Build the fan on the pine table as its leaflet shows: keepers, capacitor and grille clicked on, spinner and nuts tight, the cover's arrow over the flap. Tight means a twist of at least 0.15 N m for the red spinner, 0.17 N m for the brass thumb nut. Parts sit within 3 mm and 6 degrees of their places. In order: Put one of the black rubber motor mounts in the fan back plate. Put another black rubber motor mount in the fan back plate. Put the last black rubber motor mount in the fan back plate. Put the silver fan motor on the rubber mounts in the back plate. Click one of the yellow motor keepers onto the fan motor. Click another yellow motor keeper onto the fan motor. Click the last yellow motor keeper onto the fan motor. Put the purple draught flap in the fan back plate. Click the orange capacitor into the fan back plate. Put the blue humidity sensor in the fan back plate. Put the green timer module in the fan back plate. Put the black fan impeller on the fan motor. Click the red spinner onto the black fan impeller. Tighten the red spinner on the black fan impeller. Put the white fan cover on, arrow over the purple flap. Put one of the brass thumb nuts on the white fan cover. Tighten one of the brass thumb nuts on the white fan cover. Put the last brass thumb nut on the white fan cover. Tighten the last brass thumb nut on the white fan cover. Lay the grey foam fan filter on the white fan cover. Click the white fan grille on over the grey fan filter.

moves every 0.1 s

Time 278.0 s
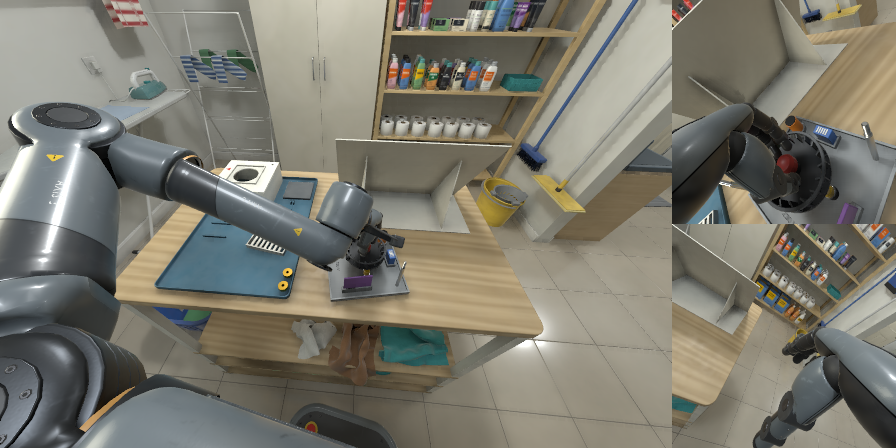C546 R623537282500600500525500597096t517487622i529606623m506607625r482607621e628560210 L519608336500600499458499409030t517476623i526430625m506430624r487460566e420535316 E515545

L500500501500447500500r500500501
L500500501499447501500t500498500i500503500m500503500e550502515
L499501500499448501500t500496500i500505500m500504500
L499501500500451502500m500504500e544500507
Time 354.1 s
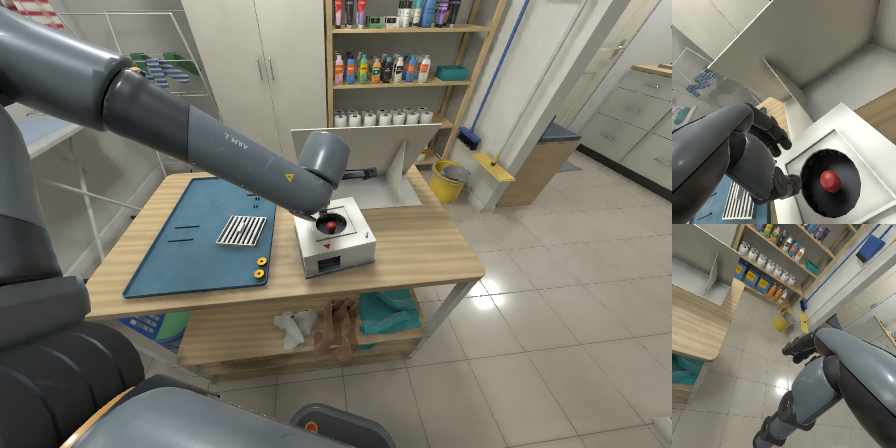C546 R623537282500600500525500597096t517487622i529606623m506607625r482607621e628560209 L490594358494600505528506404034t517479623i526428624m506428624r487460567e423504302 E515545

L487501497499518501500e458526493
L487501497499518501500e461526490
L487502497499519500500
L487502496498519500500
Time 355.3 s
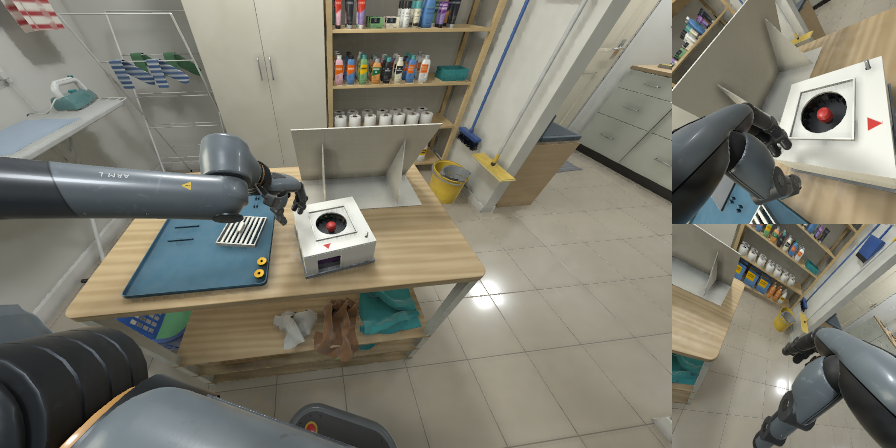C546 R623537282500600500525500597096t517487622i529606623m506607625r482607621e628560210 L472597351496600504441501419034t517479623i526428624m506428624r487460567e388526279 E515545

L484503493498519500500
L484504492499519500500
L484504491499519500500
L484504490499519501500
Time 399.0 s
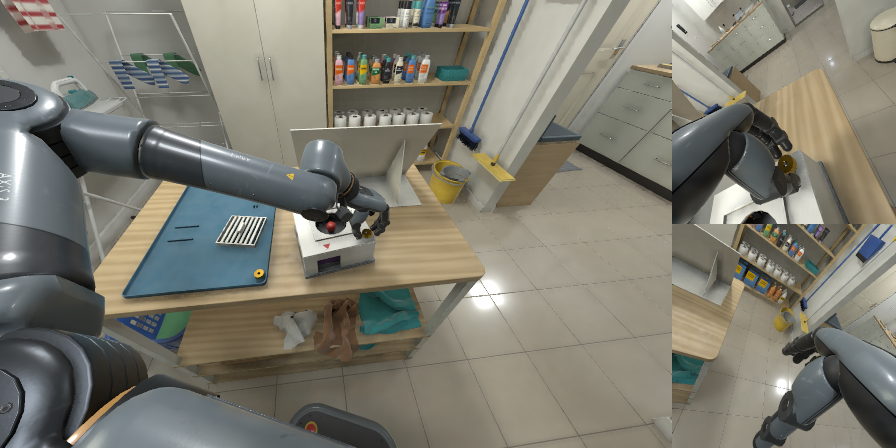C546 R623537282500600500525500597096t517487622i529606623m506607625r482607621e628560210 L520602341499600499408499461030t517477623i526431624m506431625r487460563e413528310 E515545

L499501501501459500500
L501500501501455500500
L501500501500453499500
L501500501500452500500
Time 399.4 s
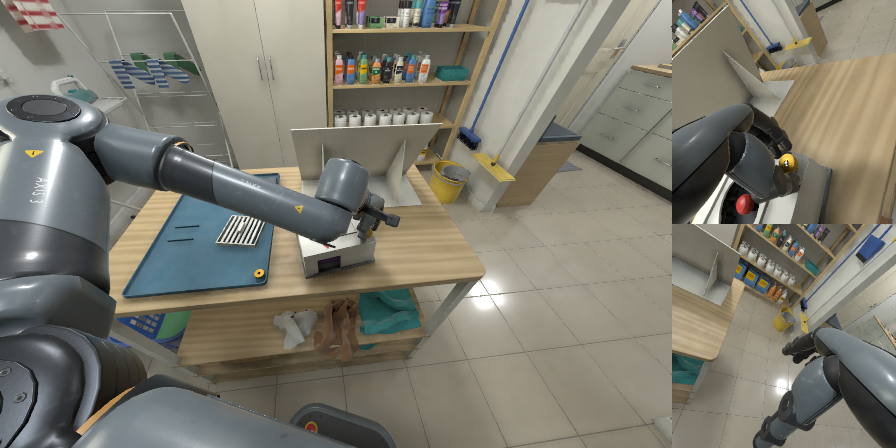C546 R623537282500600500525500597096t517487622i529606623m506607625r482607621e628560210 L520602342501600499460500409030t517476623i526430624m506431625r487460566e418533314 E515545

L500500501500452501500
L500500501500452501500
L500500500500452501500e546495512
L500501499500452501500t500496500i500504500m500505500e546494509
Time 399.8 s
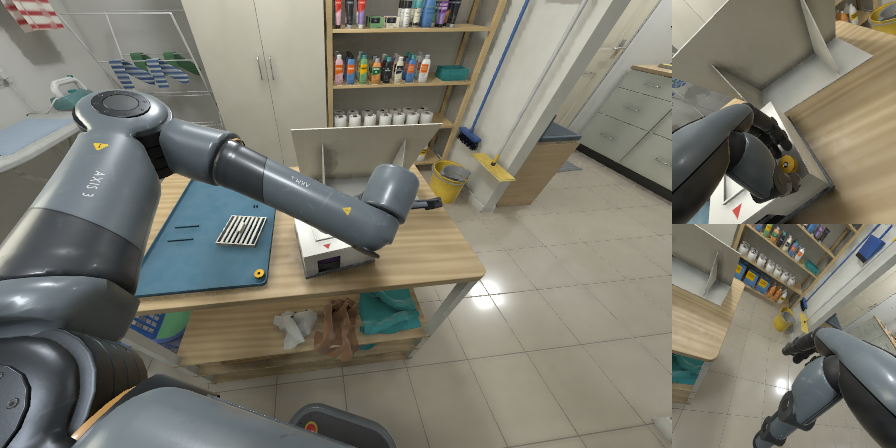C546 R623537282500600500525500597096t517487622i529606623m506607625r482607621e628560210 L520602342501600500531500405029t517476623i526430624m506431625r487460566e435533320 E515545

L500501499499452501500e544499506
L500502499499459501500t500496500i500504500m500505500e539492501
L499502499499469502500t500496500i500504500m500504500e531483497
L498501499499481501500t500501500i500504500m500499500e520485496
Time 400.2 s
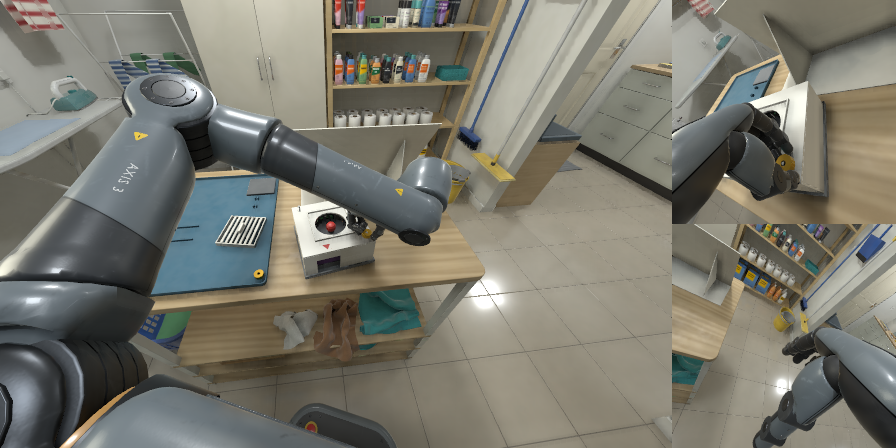C546 R623537282500600500525500597096t517487622i529606623m506607625r482607621e628560210 L520603342500600500576500435021t517473624i525435624m506436625r487460566e451530321 E515545

L499500499500492500500t501491498i500504499m500504498r500500499
L499500500t502479493i499508497m500510495r500500497
L500500500t502477493i499508497
Lr500500497
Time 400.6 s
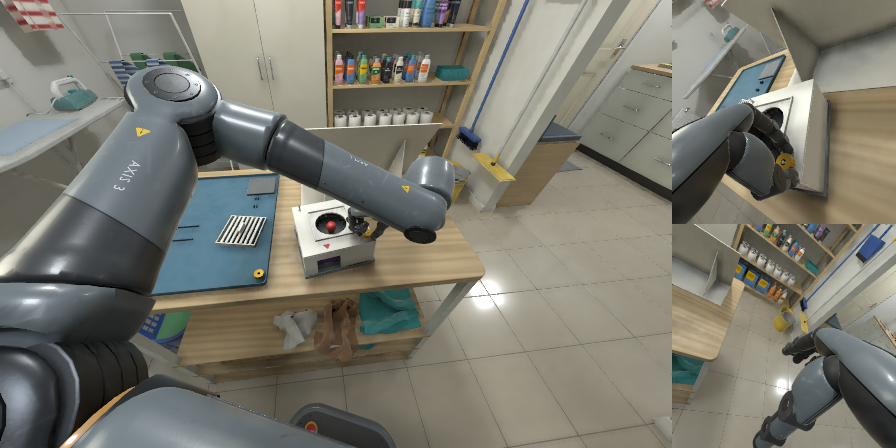C546 R623537282500600500525500597096t517487622i529606623m506607625r482607621e628560210 L520603342500600500579500438016t517471623i525438624m506438623r487460564e453528321 E515545

L499499500500504500500t503475491i499509497m500511496r500500497
L499500501500511500500t502482494i500507498m500508497
L499500501500522500500t502480493m500509496r500500497
L499500501500536500500t502478492i499509497m500510496r500500497e473493497
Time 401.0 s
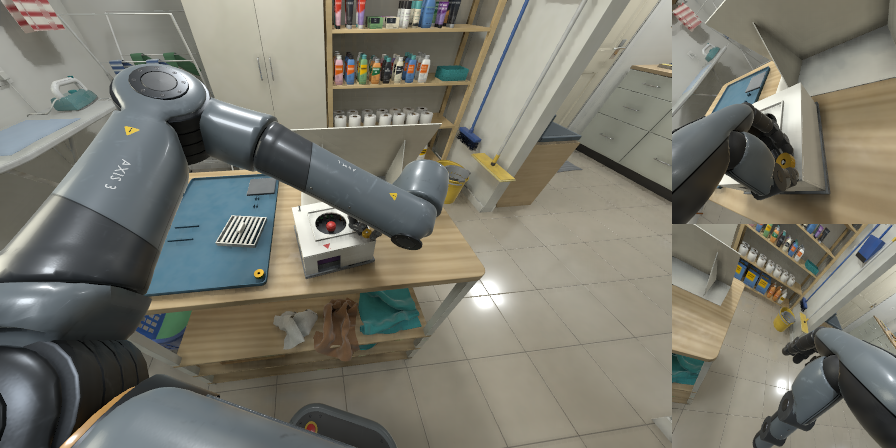C546 R623537282500600500525500597096t517487622i529606623m506607625r482607621e628560210 L520603342500600500561500421016t517470623i525438624m506438624r487460560e450527321 E515545

L499500501500545500500t502476491i499510497m500511496
L499499501501548500500t502475490i499510496m500511495r500499498
L499499501501548499500r500499498e456498490
L499499501500548499500t502476491m500510495
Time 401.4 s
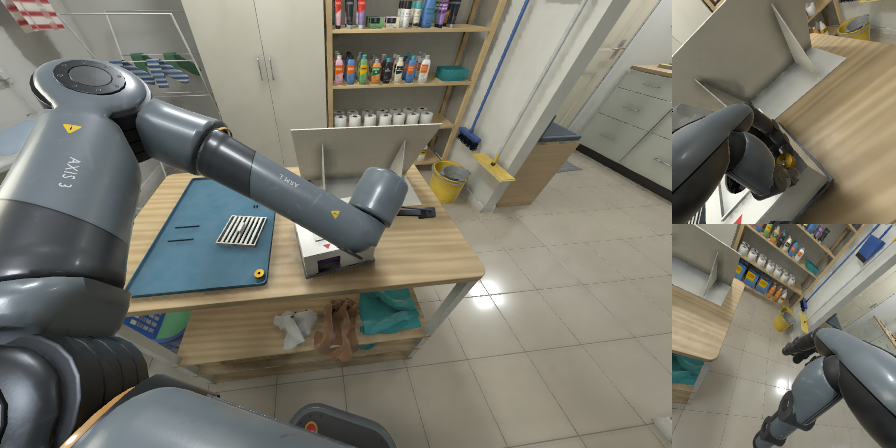C546 R623537282500600500525500597096t517487622i529606623m506607625r482607621e628560210 L520603342500600500494500400015t518470623i525438623m506439623r487459557e433526318 E515545

L500499501500548500500t502477492i499509497m500509496r500499499
L500499501501548500500e463501485
L500499501501548499500
L500499500500547499500t501478492r500499500
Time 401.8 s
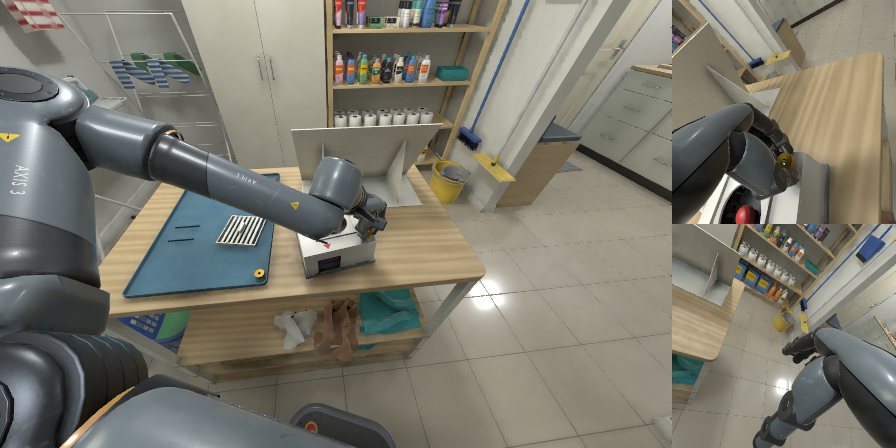C546 R623537282500600500525500597096t517487622i529606623m506607625r482607621e628560210 L520603341499600500430499428015t518470623i525437624m506438623r487458557e418526312 E515545

L500499500500544499500i499509497e492488490
L500499500500537499500t500479492
L501499500500532499500
L501499500500531500500
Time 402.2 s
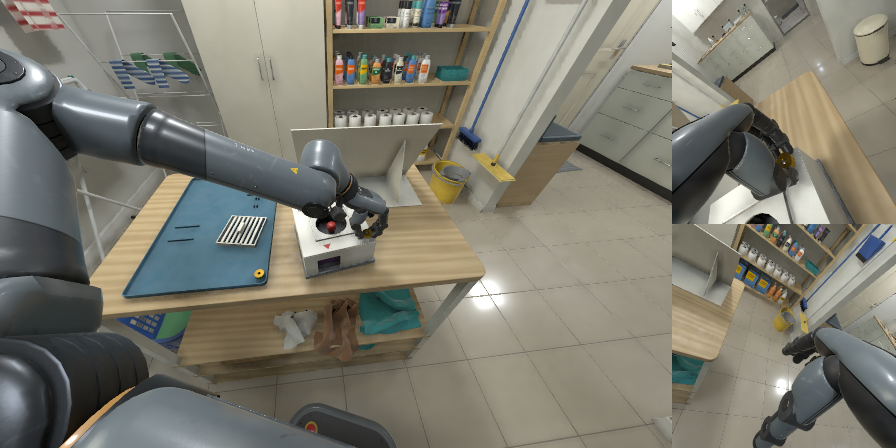C546 R623537282500600500525500597096t517487622i529606623m506607625r482607621e628560210 L520603341499600500405499470015t518470623i525437624m506438623r486457557e417521309 E515545

L501498500500531500500e501517508
L501498500500532500500t501477492m500510496e497535512
L500498500500532499500t500486496i500506499m500506498
L501498499500528499500t500498500i500501500m500501500
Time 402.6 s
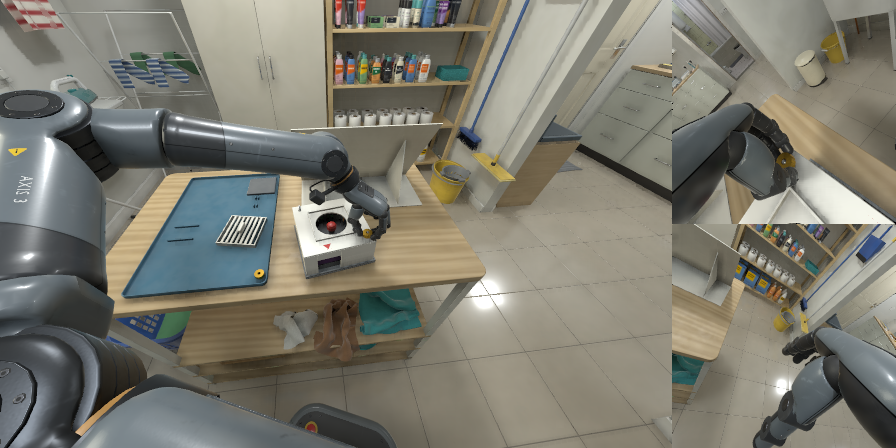C546 R623536282500600500525500597096t517487622i529606623m506607625r482607621e628560209 L520603341500600500402500521016t517470623i525437624m506438624r486457557e418531313 E515545

L501498499500518500500t500501500i500499500m500499500
L501497499500501500500t500501500
L501497500500485500500t500501499i500498499m500498499
L500498500500473500500t500501500i500497500m500497500
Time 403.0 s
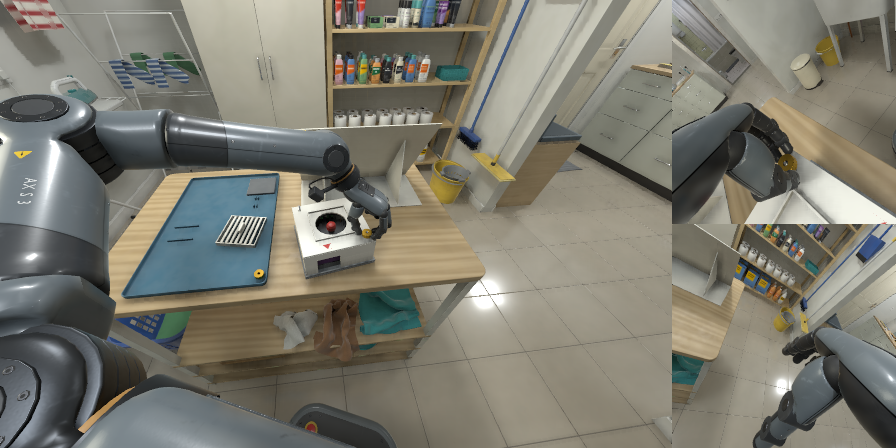C546 R623537282500600500525500597096t517487622i529606623m506607625r482607621e628560210 L520602341500600500401500515021t517474623i525436623m506436623r486457557e418533314 E515545

L500499500500467500500t500502499i500496500m500496500e494474488
L500500500500466500500i500498500
L500500500500467500500t500502500i500499500m500497500r500501503
L501500499500468499500i500499501r500502506e492507498
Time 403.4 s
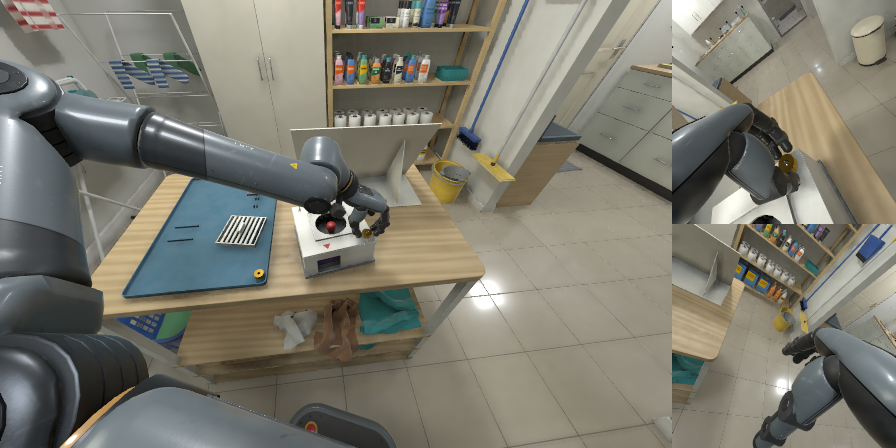C546 R623537282500600500525500597096t517487622i529606623m506607625r482607621e628560210 L520602342499600500406499466027t517476623i525433624m506432624r487458558e415524310 E515545

L499500500500465499500i500498501m500498501r500503507
L498501501500460500500t500500501i500498501r500501506
L500500501500457500500r500500504
R501500500 L502500501500454500500
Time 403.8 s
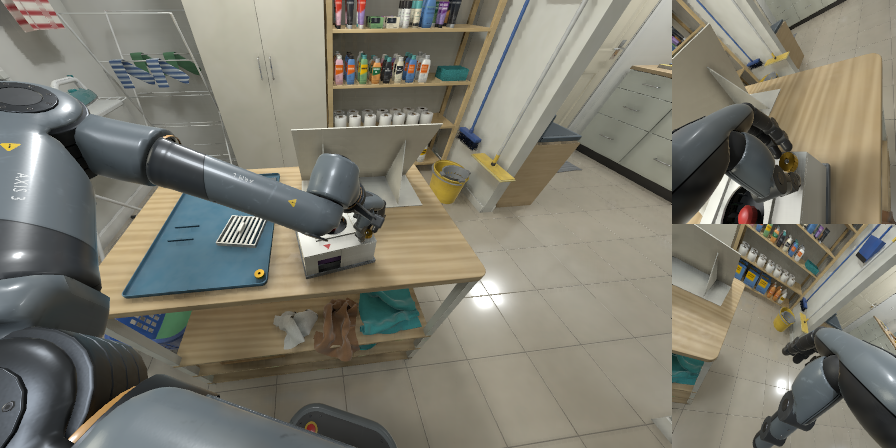C546 R623537282500600500525500597096t517487622i529606623m506607625r482607621e628560210 L520602342500600499443499418029t517476624i526431625m506431625r487459565e416529312 E515545

L502500501500453500500e532501516
L501500501500452500500r500500501
L500500501500452501500
R500500499 L500501500500452501500e545498512
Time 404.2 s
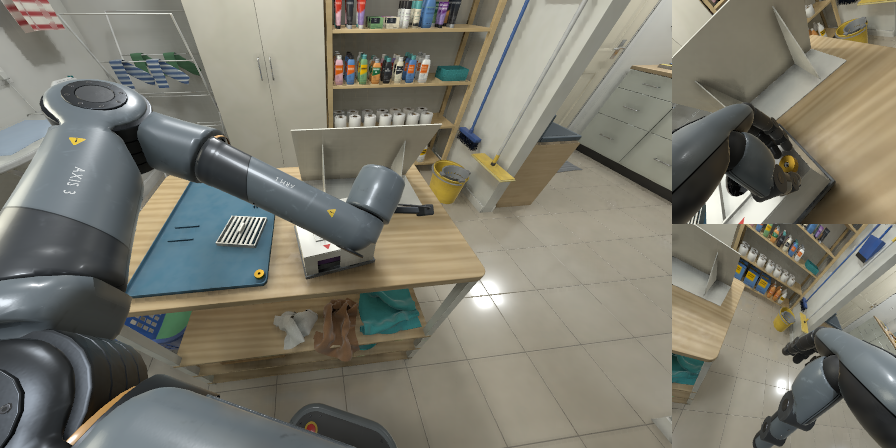C546 R623537283500600500525500597096t517487622i529606623m506607625r482607621e628560210 L520602342501600500511500401029t517476624i526431625m506431625r487459567e431530319 E515545

L500501500500452501500t500494500i499506500m500505500
L500501500499452502500
L500501499499458502500t500499500i499506500m500505500e537501504
L499502499499468501500t500497499i500502499m500501499e530489498
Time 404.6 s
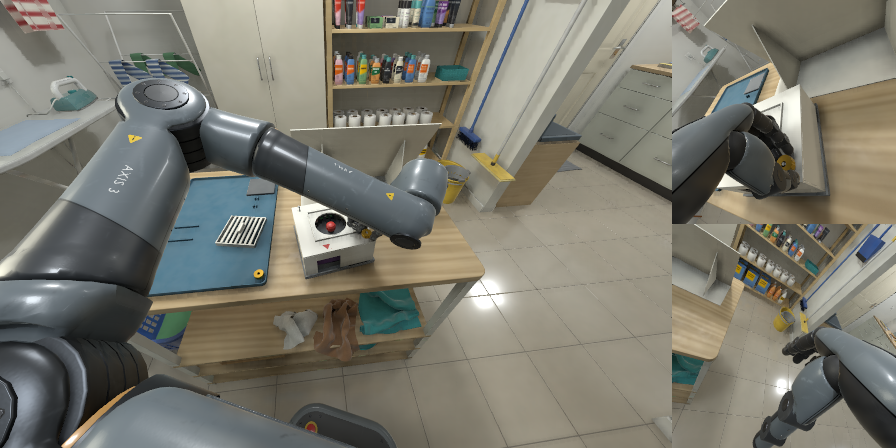C546 R623537282500600500525500597096t517487622i529606623m506607625r482607621e628560210 L520603342500600500570500428021t517474624i525437625m506436625r487459567e448531322 E515545

R498500501 L498502499500479500500t501488497i500504498m500504498r500500498e520486496
Lt502478493i499509497m500508497r500500497
R499499500 L499500500499498501500t503474491i499511496m500510496
Lt503473490i499513496m500511495r500500497
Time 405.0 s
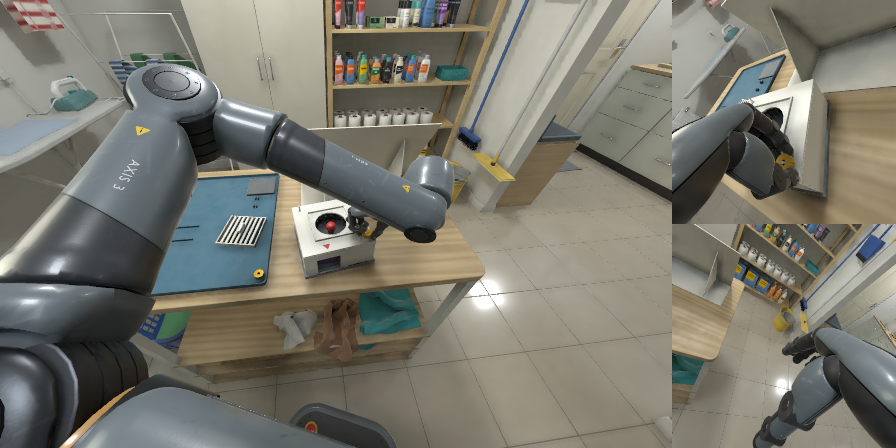C546 R623537283500600500525500597096t517487622i529606623m506607625r482607621e628560210 L520603342500600500579500438016t517470623i525438624m506437624r487459564e453527321 E515545

Lt503472489m500512494r500500497
L498499500500504500500t503473490m500511495
L498499500500510500500t502474490i499511496r500500497
L498499500500521500500t502476491i499510496m500509496
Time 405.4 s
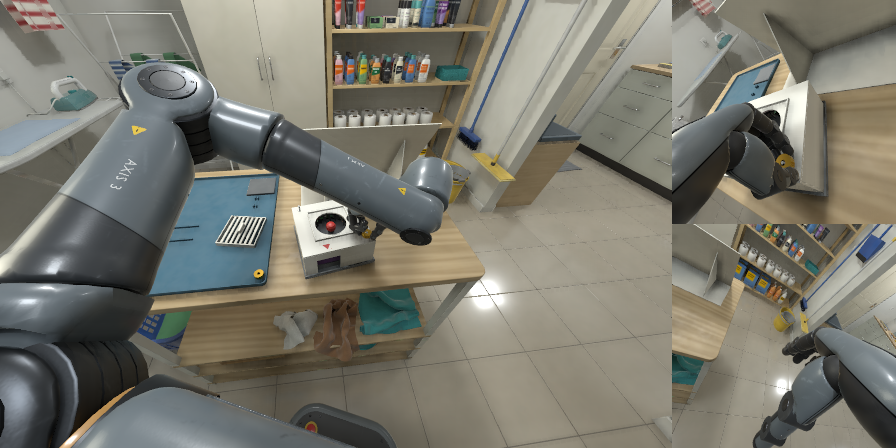C546 R623537283500600500525500597096t517487622i529606623m506607625r482607621e628560210 L520603342500600500572500430015t517470623i525439624m506437623r487459560e452527321 E515545

L498500500500535500500t502478493i499508497m500508497r500499497e473493497
L498499500500545500500t501480493r500499497
L497499500501548500500t501481494i499507498m500507497e458495493
L497499500501549500500t501482494r500499498
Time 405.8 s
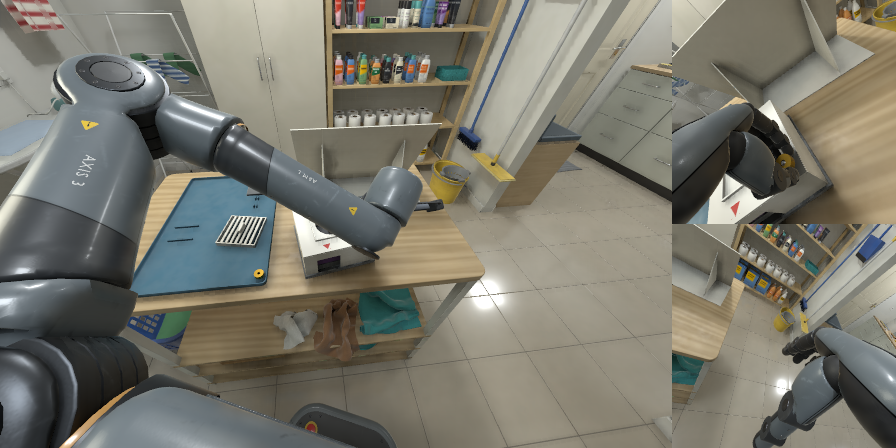C546 R623537283500600500525500597096t517487622i529606623m506607625r482607621e628560210 L520603342500600500515500401016t518470623i525439624m506437623r487458557e439525319 E515545

L498499501500549500500i500507498
L498499501500548500500t500483494m500506497e456502486
L498499501501549499500
R500500500 L498499501501549499500t500482494m500507497e467500484
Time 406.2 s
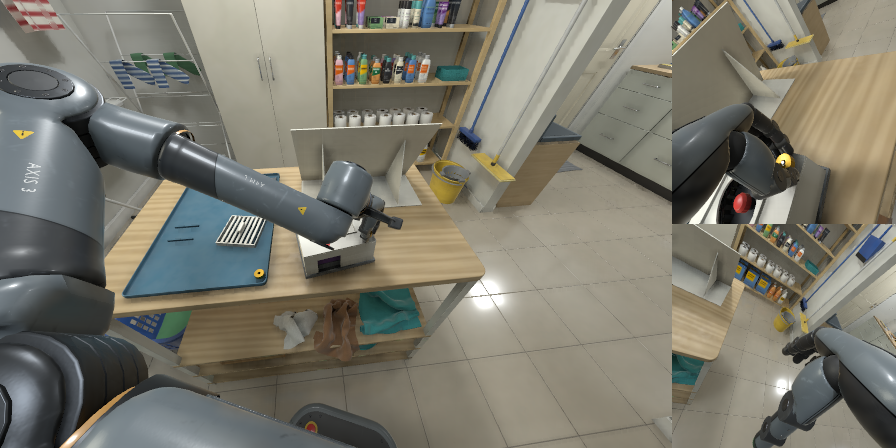C546 R623536283500600500525500597096t517487622i529606623m506607625r482607621e628560210 L520603341500600500445499416016t518470623i525438624m506437623r486457556e421526314 E515545

L498499501500547500500t500479493i499509497m500508497
L499499501500544500500t500478492i499510496m500509496e491487490
L499499501501538499500
L499498501501532499500
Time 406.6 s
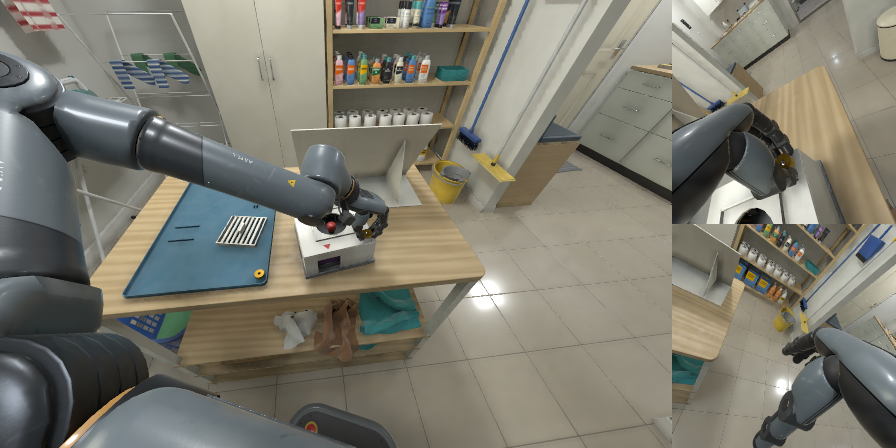C546 R623537282500600500525500597096t517487622i529606623m506607625r482607621e628560210 L520603341499600500410499457015t517469623i525439624m506437623r486457556e416522309 E515545

L500498502501530499500t501478492m500510496
L500498502501531500500t501477492i499511497e501518508
L500498502500533500500e495537512
L500498502500533499500t501483495i499507498m500508497e499540513
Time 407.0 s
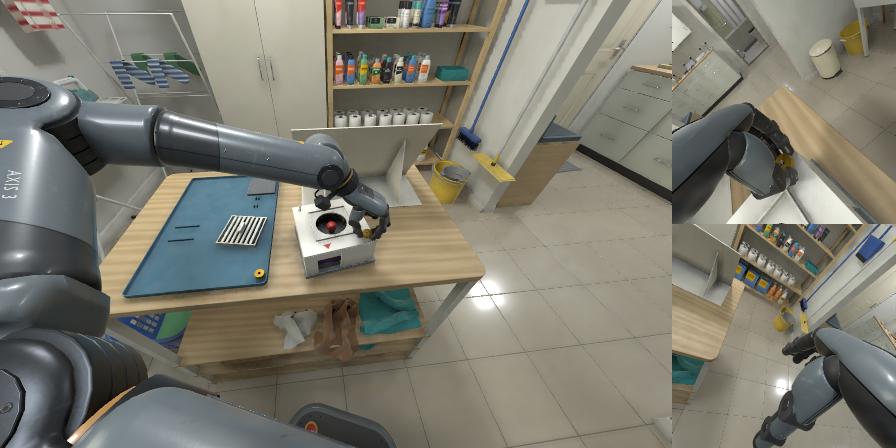C546 R623537282500600500525500597096t517487622i529606623m506607625r482607621e628560210 L520603341499600500400499502015t517469623i525439624m506437624r486457556e417528312 E515545

L500498501500529499500t500495499i500502499m500502499
L501498501500521499500t500501500i500500499m500499500
L501497501500505499500t500501500i500499500
L501496501501489500500t500501500i500498500m500498500
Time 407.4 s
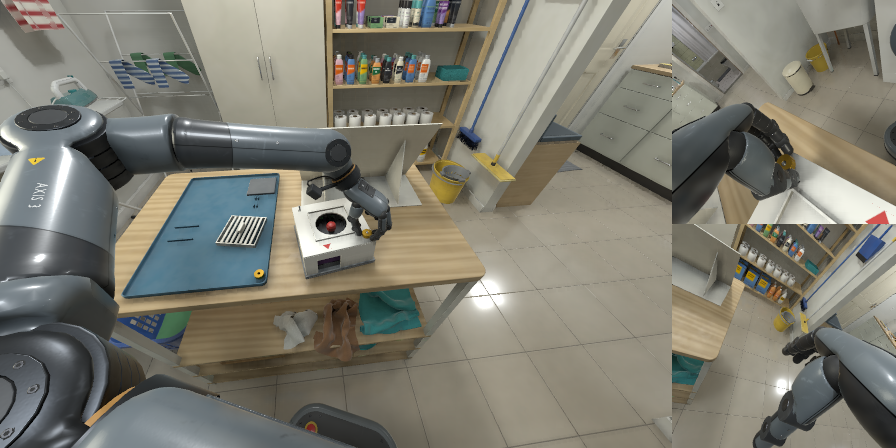C546 R623537282500600500525500597096t517487622i529606623m506607625r482607621e628560210 L520603341500600499403500526020t518472624i525437624m506436624r486457556e418536315 E515545

L500497501501476500500t500501499i500497500m500497500e491483491
L500499501501468500500t500502499i500497500m500497500
L500500500500465500500t500502499
L500500499500465500500r500500501
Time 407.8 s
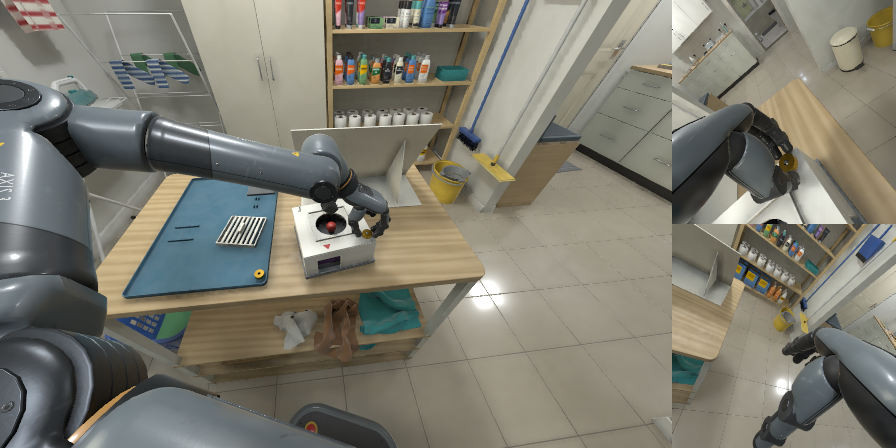C546 R623537282500600500525500597096t517487622i529606623m506607625r482607621e628560210 L520602342499600500401499485024t517474623i525434624m506433624r486457556e415528311 E515545

L501500499500466499500t500502500i500498500m500499500r500501504e493505497
L500500500500463499500t500501501m500498501r500502506e495518502
L499501501500458500500i500497501r500502507
L500500501501455500500t500501501r500501505
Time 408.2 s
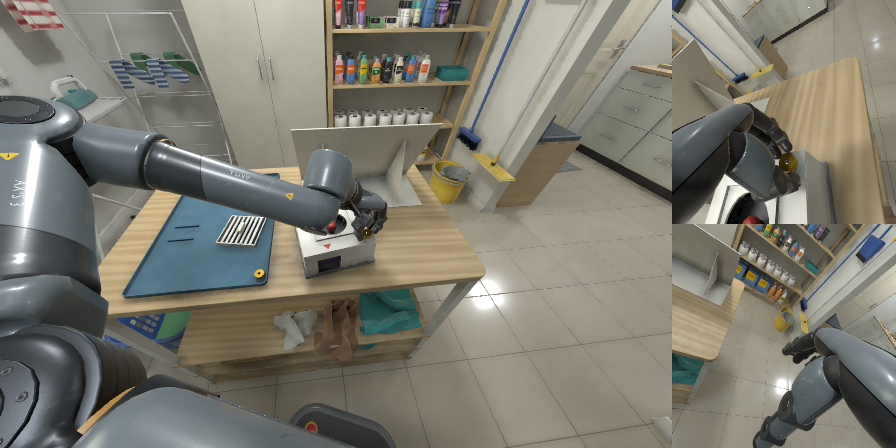C546 R623536282500600500525500597096t517487622i529606623m506607625r482607621e628560210 L520602341499600499430499428028t517476623i526431625m506431625r487460563e414532311 E515545

L501500501501453500500r500500504
L501500501500452500500r500500503e532501516
L501500501500452500500
L500500501500452500500
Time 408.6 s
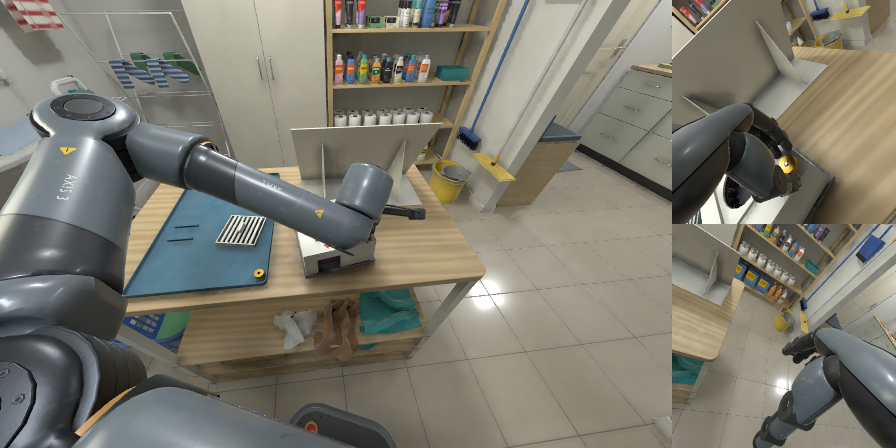C546 R623536282500600500525500597096t517487622i529606623m506607625r482607621e628559210 L520602342501600500495500400030t517477624i526430625m506431625r487460566e426534318 E515545

L500500501500452501500e547494512
L500501500499453501500t500494500i499507500m500505500
L500501499499453501500e543497506
L500502499499458502500i499507500m500505500e541486500
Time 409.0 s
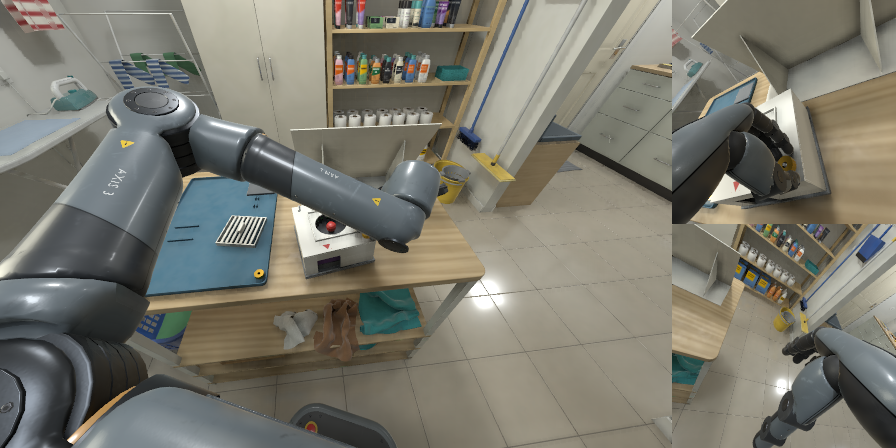C546 R623537282500600500525500597096t517487622i529606623m506607625r482607621e628560210 L520602343502600500555499416023t517474624i525435625m506434625r487460567e444533322 E515545

L499502499499469502500t500497499i500503499m500501499e534477495
L498501499499481501500t501489497i500505498m500504498r500500498e520480494
R498499500 L498501499500493500500t502481494i499509497m500508497r500500497
L498500500500500500500t502477492i499511496m500510496e503494498
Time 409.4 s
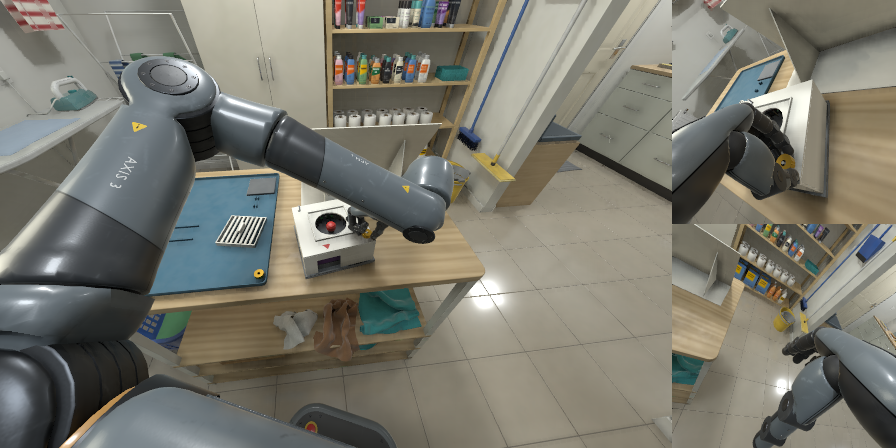C546 R623537283500600500525500597096t517487622i529606623m506607625r482607621e628560210 L520603343500600501578500437016t517471623i525439624m506437624r487460564e453526320 E515545

Lt503473490i499512495m500511495r500500497e501494498
Lt503474490r500500497
Lt502475491i499510496m500509496
Lt502477491r500500497
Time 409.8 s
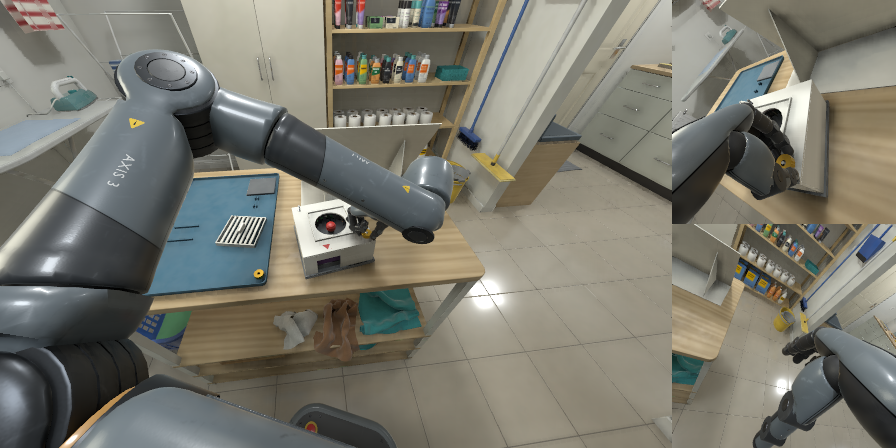C546 R623537283500600500525500597096t517487622i529606623m506607625r482607621e628560210 L520603343500600500577500437015t517470623i525440624m506438623r487460561e454524320 E515545

L498500500500504500500t502478492i499510497m500508497
R499499500 L498500500500509500500t502479493i499509497r500500497
L498499500500521500500t502480493m500507497r500499498
L498500500500535500500i499509497r500499498
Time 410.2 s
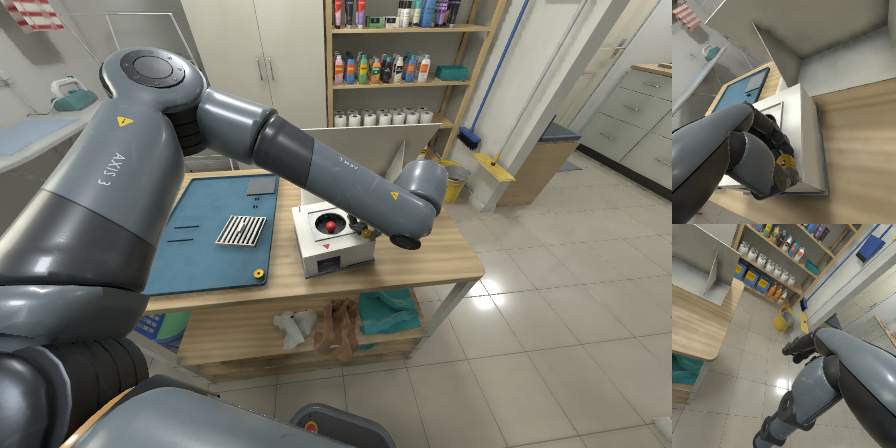C546 R623537283500600500525500597096t517487622i529606623m506607625r482607621e628560210 L520603342500600500561500421016t518470623i525439624m506437624r487459558e450524319 E515545

L498500500500545500500t501481494i499508497e463496496
L499499500500548500500r500499499
L499499500501549500500e456498491
R499500500 L498499500501549500500r500499499
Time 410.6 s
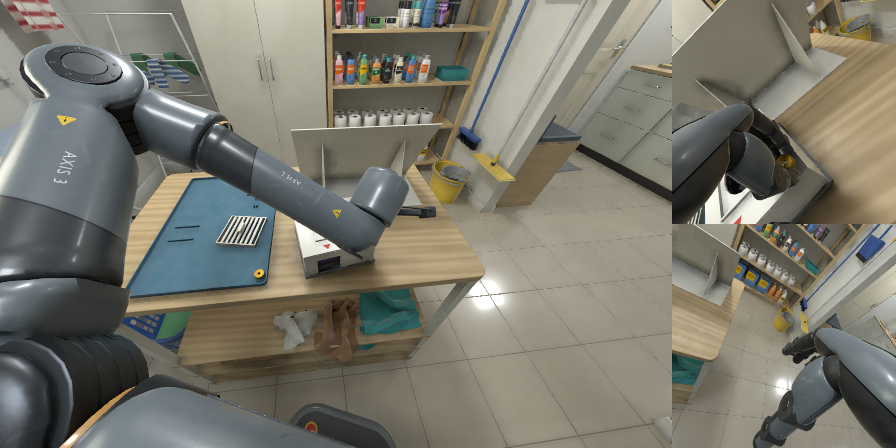C546 R623537283500600500525500597096t517487622i529606623m506607625r482607621e628560210 L520603342500600500494500400016t518470623i525439624m506437623r487458557e435523317 E515545

L498499500501549500500
L498499500500549500500e461503485
L498499500500548499500t501479493i499510497
L499499500500547499500m500508497e479495487
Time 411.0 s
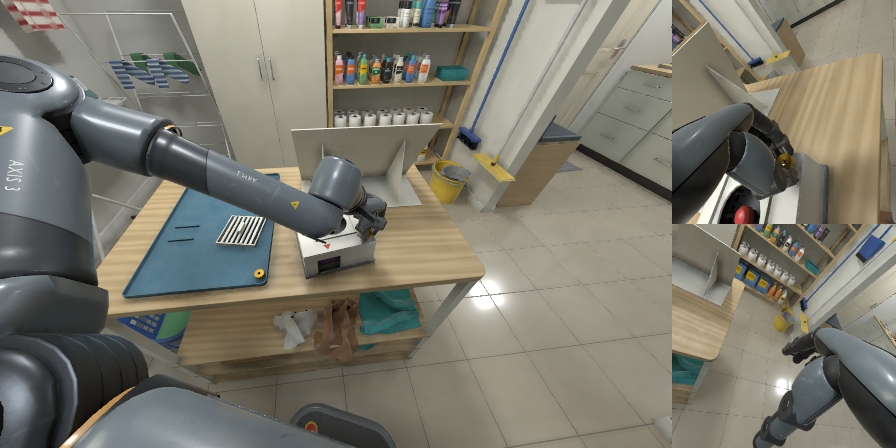C546 R623537282500600500525500597096t517487622i529606623m506607625r482607621e628560210 L520603341499600499430499428015t518469623i525438624m506437623r486458556e419524311 E515545

L499499500501543499500e493485489
L500499501501536499500
R501500500 L500499501500530500500t501481493
L500499501501528500500e504499502
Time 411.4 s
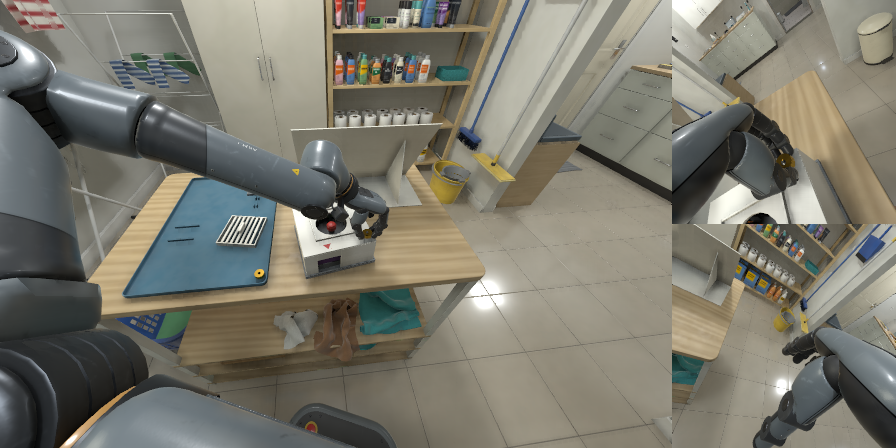C546 R623537282500600500525500597096t517487622i529606623m506607625r482607621e628560210 L520603341499600499406499467015t517469623i525438624m506437624r486458556e419517309 E515545

L500499501501530500500e496521508
L500499501500532500500e493537513
L500498501500532499500t500485495i499507497m500506497e496542514
L500498501500529499500t500494499i500503499m500502499
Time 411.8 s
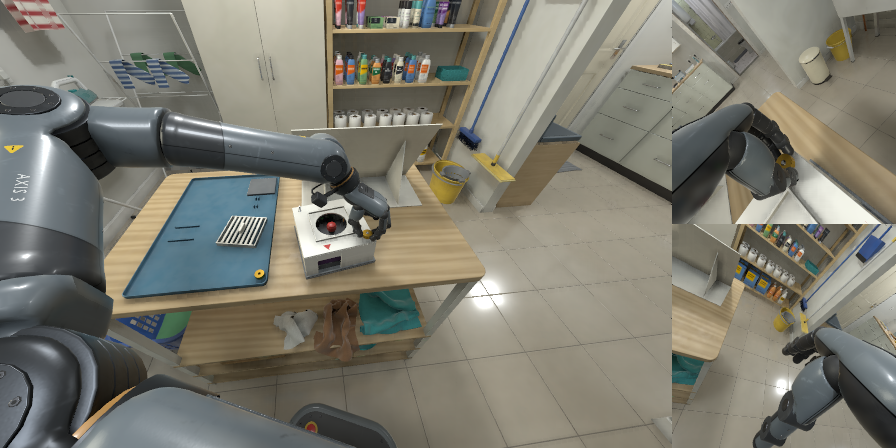C546 R623537282500600500525500597096t517487622i529606623m506607625r482607621e628560210 L520603341500600500401500517016t517470623i525439624m506437624r486458556e418530313 E515545

L500498501500523499500t500501500i500499500m500499500
L501497500500508499500i500499500m500499500
L501496500500492500500t500501500i500498500m500498500
L500497501501478500500t500501500i500498500m500498500
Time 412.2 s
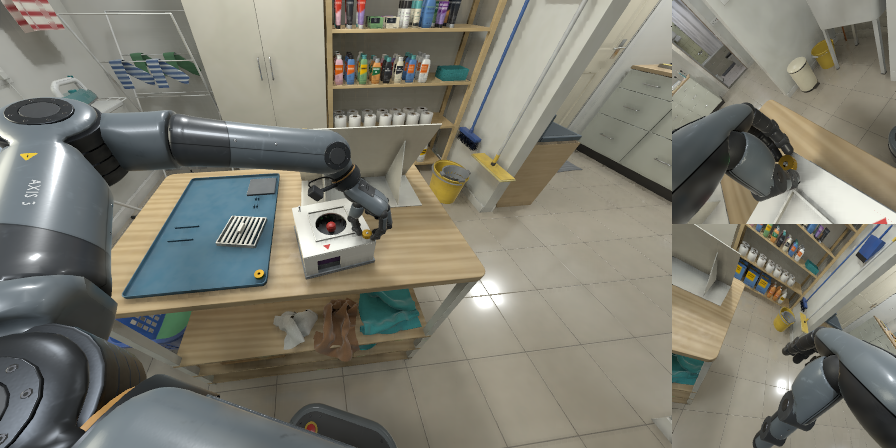C546 R623537282500600500525500597096t517487622i529606623m506607625r482607621e628560210 L520602341500600499403500524020t518473623i525437624m506435624r486458556e418534314 E515545

L500500501501469500500t500503499i500496500m500496500e492477488
L500500500500466500500m500498500
L500499500500466500500t500502500
L500500499500467500500i500497500m500499500r500501504e493500496
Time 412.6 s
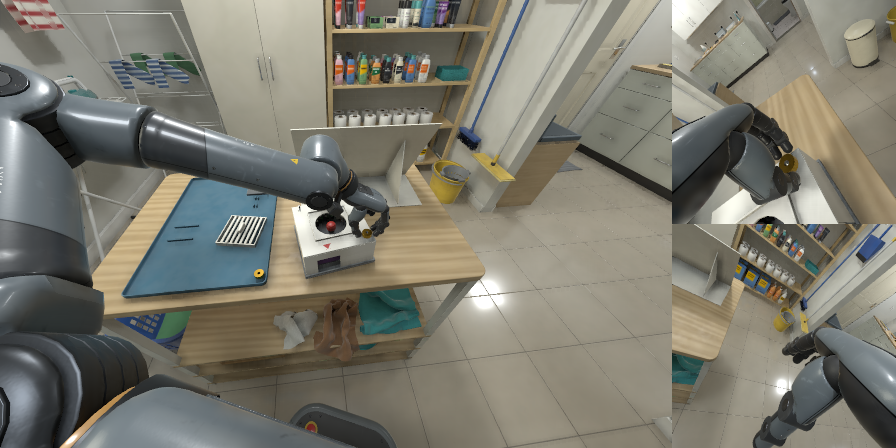C546 R623536282500600500525500597096t517487622i529606623m506607625r482607621e628560210 L520602342499600500405499470026t518476623i525433624m506432624r486458556e415524310 E515545

L500500500500466499500t499500501r500502506
L500501501500460499500t499500501m500498501r500503507
L500500501501456500500r500501506
L501500501501453500500i500499500r500500504
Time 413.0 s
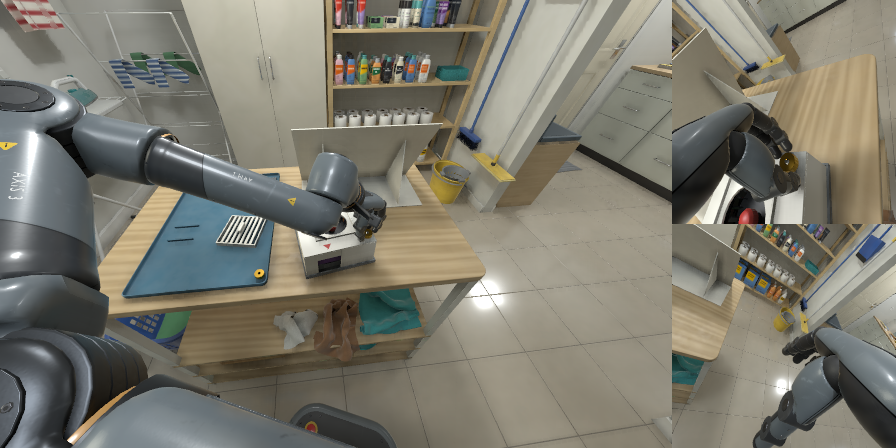C546 R623536282500600500525500597096t517487622i529606623m506607625r482607621e628560210 L520602342499600500439499420029t517476624i526431624m506431625r487460564e416529311 E515545

L501500501500452500500
L501500501500452500500r500500502e536499516
L500500501500452500500r500500501
L500500500500452501500
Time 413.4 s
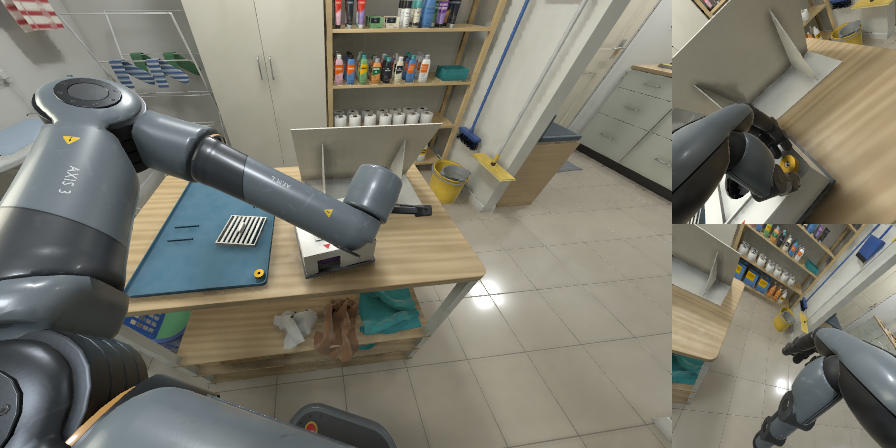C546 R623536282500600500525500597096t517487622i529606623m506607625r482607621e628559210 L520602342501600500499500400029t517476624i526430624m506430625r487460567e430530318 E515545

L500500500499452501500t500498500i500503500m500504500e544502511
L500501500499452501500i500504500m500505500
L500501500499456501500m500505500e539500504
L499503499499466502500i500504500m500505500e532491499
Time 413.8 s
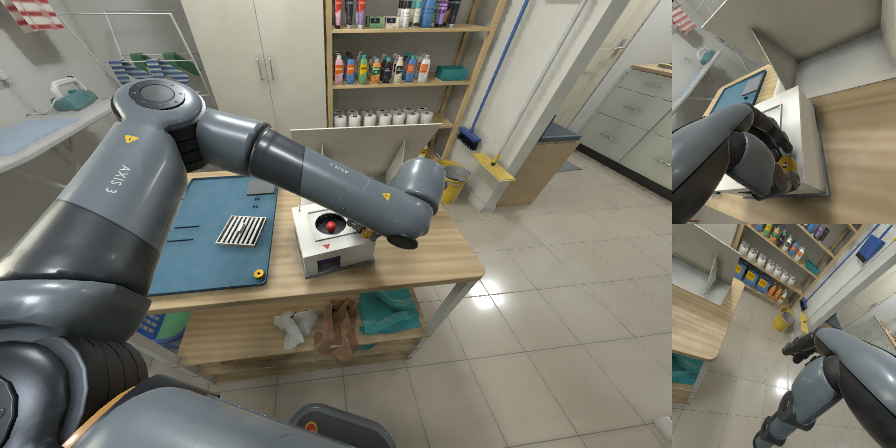C546 R623537282500600500525500597096t517487622i529606623m506607625r482607621e628560210 L520602343501600500564499423024t516475624i525434624m506436624r487460567e447531322 E515545

L499502499499478501500i500504500e524486496
L499500499500490501500i500504500m500499500e512487496
L499500500500498500500t501490498m500503499r500500499
L500500500500501500500t502481495i500505498m500507497r500500497e501496499
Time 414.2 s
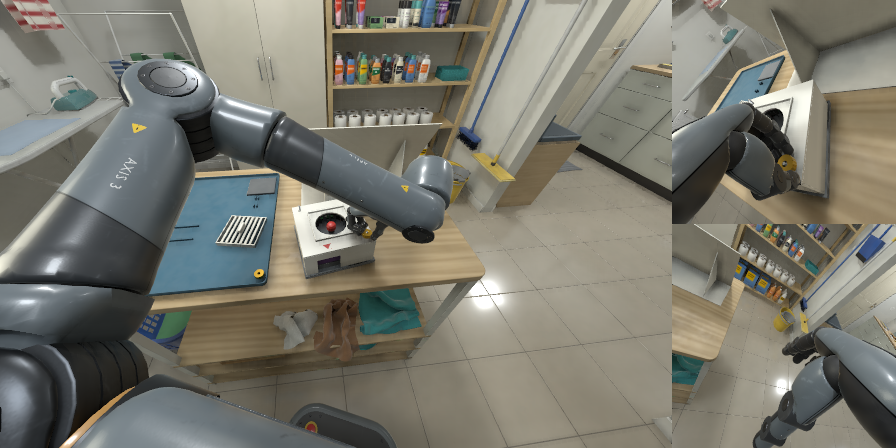C546 R623537282500600500525500597096t517487622i529606623m506607625r482607621e628560210 L520603343500600500578500437019t517473624i525438624m506438624r487460566e453526320 E515545

Lt501485496i500503499m500506498e501496499
Lt502485496i500504499r500500497
Lt502484495i500505498m500506497r500500497
L499500501500502500500t502481494i500507497m500508496r500500497
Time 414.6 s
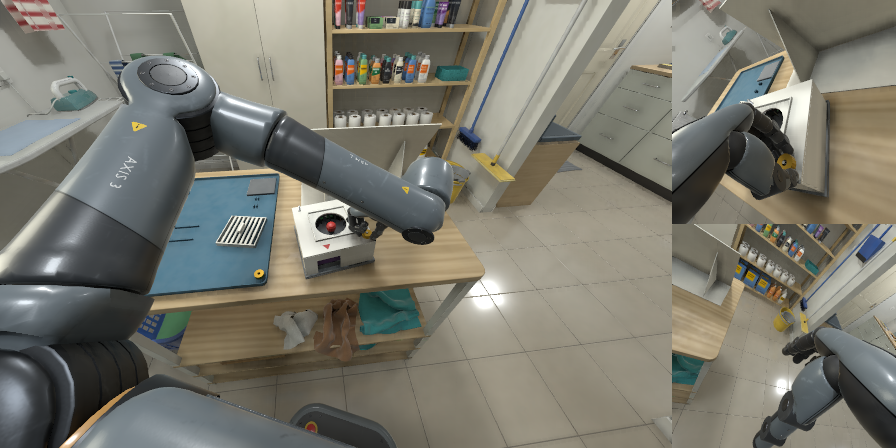C546 R623537282500600500525500597096t517487622i529606623m506607625r482607621e628560210 L520603342500600500577500437016t517471623i525438624m506438624r487460563e453525320 E515545

L499500501500506500500t502480493m500509496r500500497
L499499501500514500500t503478492i499508497m500510496r500500497
L499499501500526500500t503476491i499509497m500511495
L499499501500536500500t502475491r500499498
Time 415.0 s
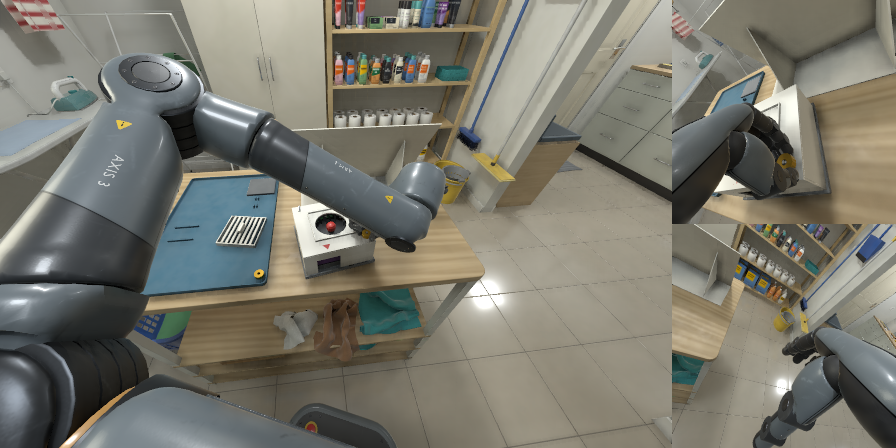C546 R623537282500600500525500597096t517487622i529606623m506607625r482607621e628560210 L520603342500600500556500417015t518470623i525438623m506439624r487460559e449525320 E515545

L499499501500541499500r500499498e466493494
L499499501501539499500t502476491
L500499501501530500500t501477492i499508497m500510496r500499499
L500499501500520500500t501479492m500509496
